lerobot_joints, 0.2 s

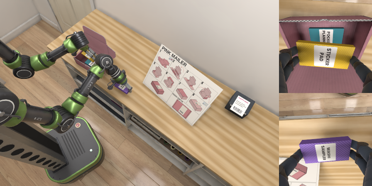R joints -21 9 101 -41 -99 -97, 542 -118 127, 14 5 -99, -36 93 0, 90, tips 0 -52 145, 12 54 146, -12 54 147. L joints -13 0 110 -44 -112 -72, 487 215 122, 27 5 -96, -28 96 -3, 105, tips 0 60 146, 12 -62 147, -12 -62 147. Torso joints 728. Base. Camera 312 -649 1117, 26 39 -88, 84 -55 0
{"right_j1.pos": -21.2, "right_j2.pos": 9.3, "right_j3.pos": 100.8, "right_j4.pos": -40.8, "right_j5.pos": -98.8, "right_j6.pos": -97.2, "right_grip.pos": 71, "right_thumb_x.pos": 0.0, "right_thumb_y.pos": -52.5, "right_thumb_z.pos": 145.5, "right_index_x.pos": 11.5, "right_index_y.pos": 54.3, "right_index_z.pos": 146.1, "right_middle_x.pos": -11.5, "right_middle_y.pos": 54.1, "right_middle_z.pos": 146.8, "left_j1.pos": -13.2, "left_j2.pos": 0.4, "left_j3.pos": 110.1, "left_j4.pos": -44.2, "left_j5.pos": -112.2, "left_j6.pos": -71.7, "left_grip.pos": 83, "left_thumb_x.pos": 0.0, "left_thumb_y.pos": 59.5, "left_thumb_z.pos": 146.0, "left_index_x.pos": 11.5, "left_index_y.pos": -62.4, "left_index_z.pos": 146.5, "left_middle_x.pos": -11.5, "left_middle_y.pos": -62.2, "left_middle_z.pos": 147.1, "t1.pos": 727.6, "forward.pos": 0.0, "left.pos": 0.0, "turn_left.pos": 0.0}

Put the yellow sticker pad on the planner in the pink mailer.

{"right_j1.pos": -21.2, "right_j2.pos": 9.4, "right_j3.pos": 100.7, "right_j4.pos": -40.7, "right_j5.pos": -98.8, "right_j6.pos": -97.2, "right_grip.pos": 59, "right_thumb_x.pos": 0.0, "right_thumb_y.pos": -36.4, "right_thumb_z.pos": 145.5, "right_index_x.pos": 11.5, "right_index_y.pos": 41.1, "right_index_z.pos": 146.3, "right_middle_x.pos": -11.5, "right_middle_y.pos": 40.4, "right_middle_z.pos": 147.8, "left_j1.pos": -12.4, "left_j2.pos": 2.1, "left_j3.pos": 107.1, "left_j4.pos": -43.6, "left_j5.pos": -112.3, "left_j6.pos": -71.2, "left_grip.pos": 71, "left_thumb_x.pos": 0.0, "left_thumb_y.pos": 44.8, "left_thumb_z.pos": 147.3, "left_index_x.pos": 11.5, "left_index_y.pos": -49.6, "left_index_z.pos": 148.4, "left_middle_x.pos": -11.5, "left_middle_y.pos": -46.7, "left_middle_z.pos": 149.0, "t1.pos": 727.6, "forward.pos": 0.0, "left.pos": 0.0, "turn_left.pos": 0.0}
